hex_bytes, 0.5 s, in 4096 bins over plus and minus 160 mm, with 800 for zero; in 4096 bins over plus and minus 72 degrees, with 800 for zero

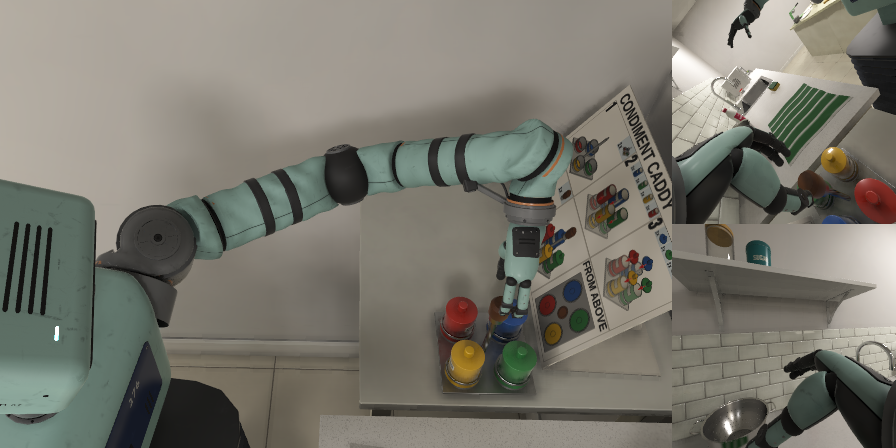R 71 527 -28, 74 51 44, 65 -37 -67, 81, tips 13 -10 103, 18 89 104, 3 89 105. L 230 678 425, 2 100 0, 7 0 100, 46, tips 16 -9 105, 20 -69 105, 4 -67 105. Base. Camera 874, -1 77 63, 100 2 0

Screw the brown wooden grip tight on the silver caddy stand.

8027FD7FC80080080000080080080080080080080080080096980C61C7D172762B4F87ED7F380280080080080F7F9801800800800
